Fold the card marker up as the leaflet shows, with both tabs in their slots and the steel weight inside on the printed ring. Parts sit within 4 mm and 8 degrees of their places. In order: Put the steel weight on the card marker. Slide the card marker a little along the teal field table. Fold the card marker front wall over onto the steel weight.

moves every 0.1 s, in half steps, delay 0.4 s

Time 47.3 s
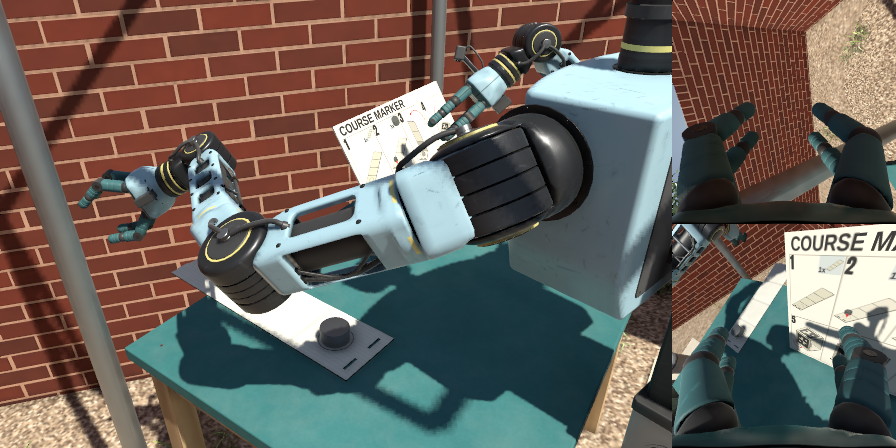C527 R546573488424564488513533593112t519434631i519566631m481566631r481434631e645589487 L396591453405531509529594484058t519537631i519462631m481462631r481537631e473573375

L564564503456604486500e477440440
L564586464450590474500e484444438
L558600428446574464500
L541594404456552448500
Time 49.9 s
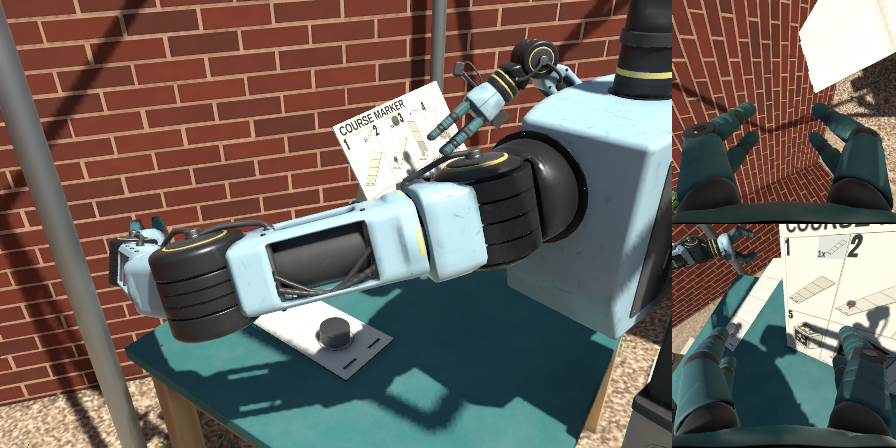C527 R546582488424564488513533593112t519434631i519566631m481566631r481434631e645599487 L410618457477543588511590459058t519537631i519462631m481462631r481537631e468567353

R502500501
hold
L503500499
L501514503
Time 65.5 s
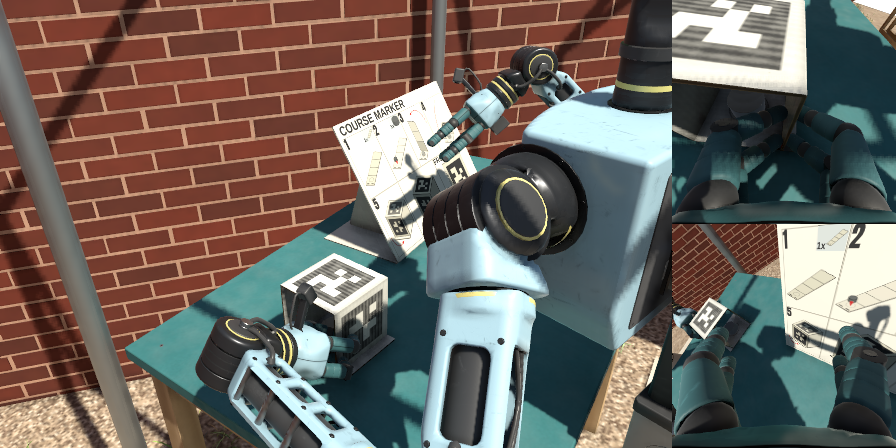C527 R546584488424564488513533593112t519434631i519566631m481566631r481434631e644599487 L497629401555554564578493438008t518517629i519492624m481488627r481512627e522604314

L501498498t500501501i500496501m500496501r500503501
L491490489
L480478477t500505500i500494500m500494500r500506500
L461462458m500495500r500505500
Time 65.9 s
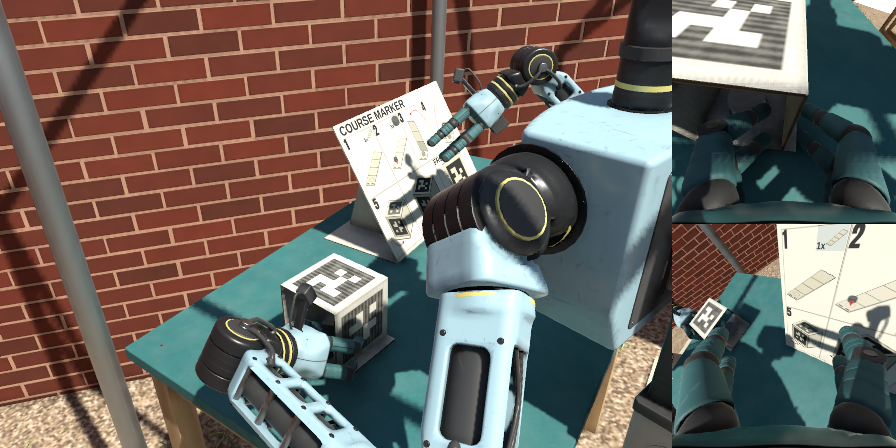C527 R546584488424564488513533593112t519434631i519566631m481566631r481434631e644599487 L497629401555554564578493438031t518525630i519477630m481477630r481524631e522604314

L445448447t500505500i500494500m500495500r500505500
L438440445t500507500i500493500m500493500r500507500
L436440450i500494500
L438444457t500509500i500491500m500491500r500509500
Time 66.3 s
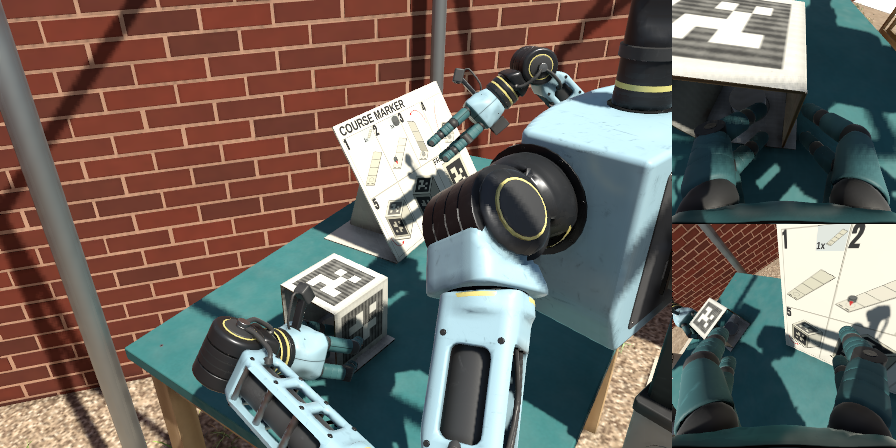C527 R546584488424564488513533593112t519434631i519566631m481566631r481434631e644599487 L495627399555554564578493438038t518528631i519473631m481472631r481528631e522603313

L442448463t500505500i500494500m500495500r500505500
L453456470t500507500i500492500m500492500r500508500
L465466477
L480478485m500496500r500504500
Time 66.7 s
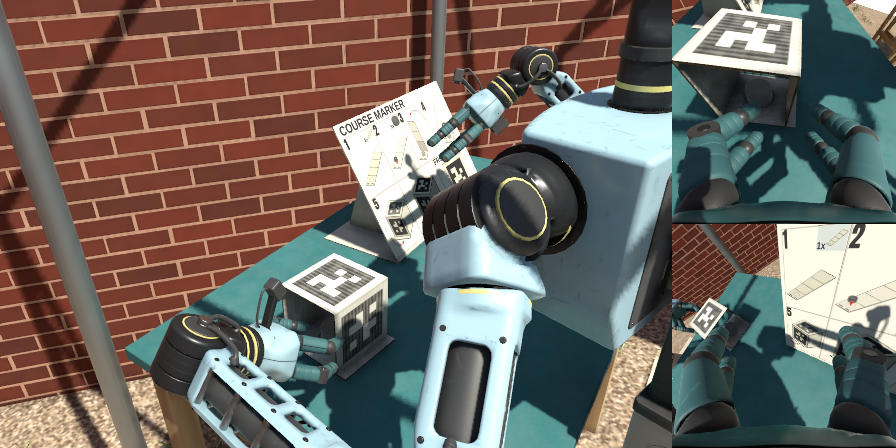C527 R546584488424564488513533593112t519434631i519566631m481566631r481434631e644599487 L485618390555554564579493439052t518535631i519466631m481466631r481534631e516600312

hold
hold
hold
hold
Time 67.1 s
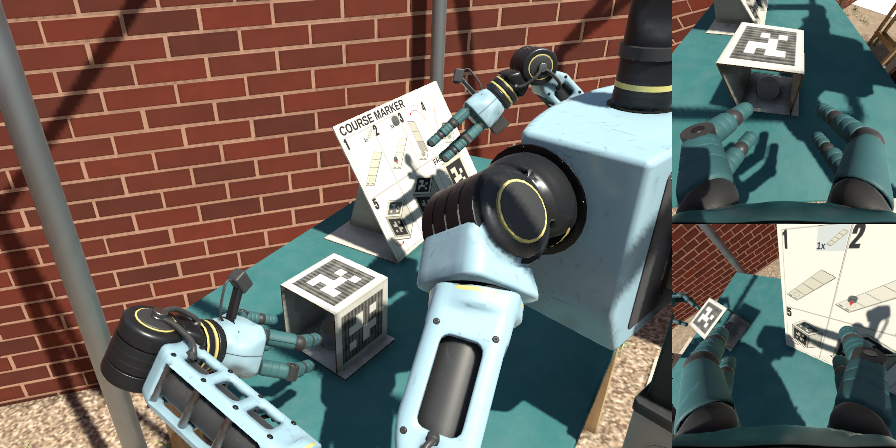C527 R546584488424564488513533593112t519434631i519566631m481566631r481434631e644599487 L478612386555554564578493438067t518542631i519458631m481458631r481542631e512598313

L502498501
hold
hold
hold
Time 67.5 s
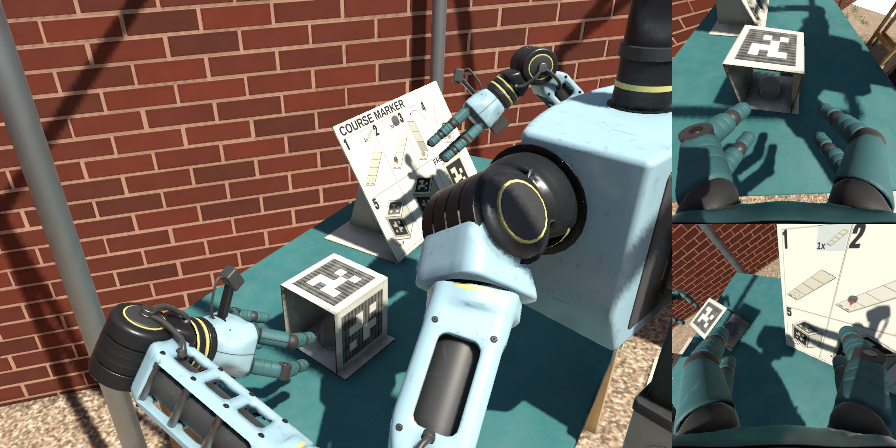C527 R546584488424564488513533593112t519434631i519566631m481566631r481434631e644599487 L477611385555554564578493438069t518543631i519458631m481458631r481542631e511598313

hold
hold
hold
hold
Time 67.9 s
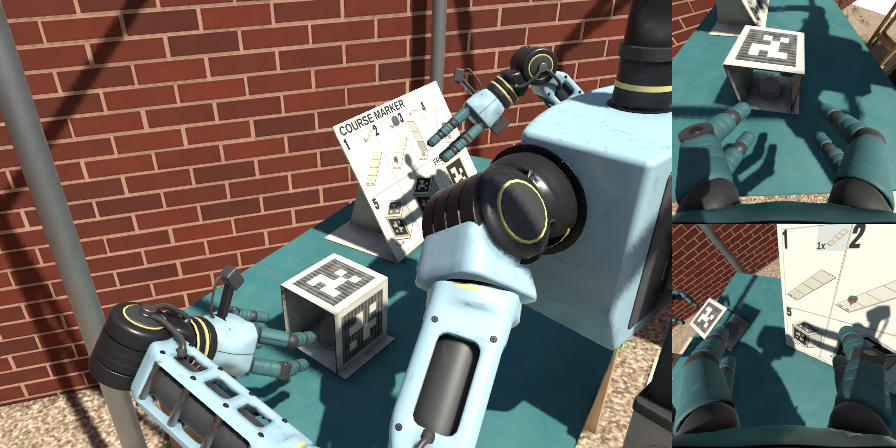C527 R546584488424564488513533593112t519434631i519566631m481566631r481434631e644599487 L477611385555554564578493438069t518543631i519458631m481458631r481542631e511598313

hold
hold
hold
hold
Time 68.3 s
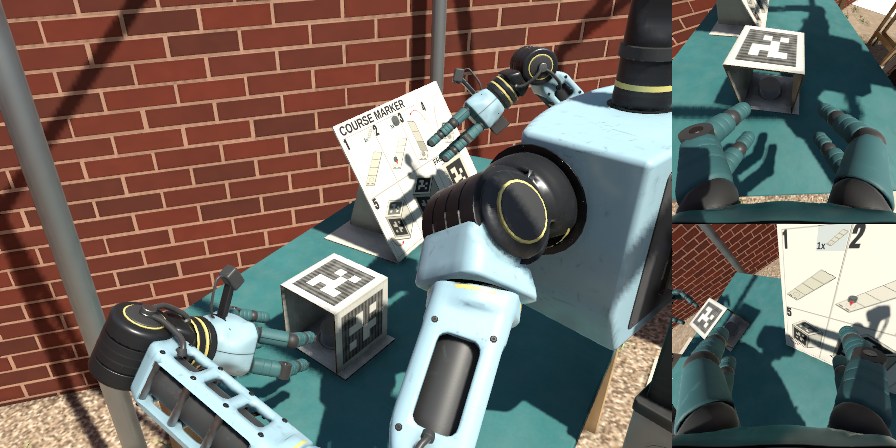C527 R546584488424564488513533593112t519434631i519566631m481566631r481434631e644599487 L477611385555554564578493438069t518543631i519458631m481458631r481542631e511598313

done
